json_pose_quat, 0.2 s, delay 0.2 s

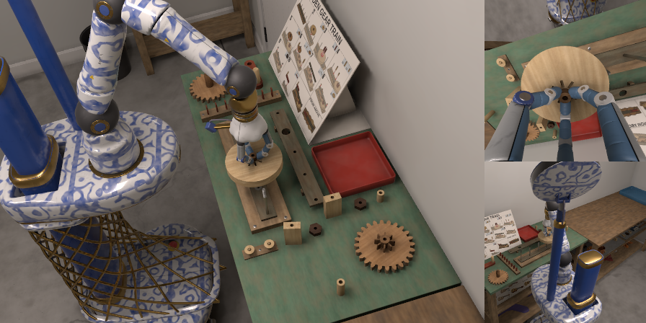R 446 -129 1000, 0 0 -100, 58 82 0, 13, tips 0 -15 145, 12 7 145, -12 7 145. Base. Camera 488 -1097 2092, -5 66 -75, 99 -8 -13
{"arm": {"position": [0.446, -0.129, 1.000], "rotation": [0.002, -0.302, -0.953, -0.001], "gripper": 0.013, "thumb": [0.000, -0.015, 0.145], "index": [0.012, 0.007, 0.145], "middle": [-0.012, 0.007, 0.145]}, "base": [0.000, 0.000, 0.000]}

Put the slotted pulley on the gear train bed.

{"arm": {"position": [0.445, -0.128, 0.986], "rotation": [0.002, -0.298, -0.955, -0.001], "thumb": [0.000, 0.007, 0.132], "index": [-0.017, -0.009, 0.122], "middle": [0.016, -0.009, 0.123]}}
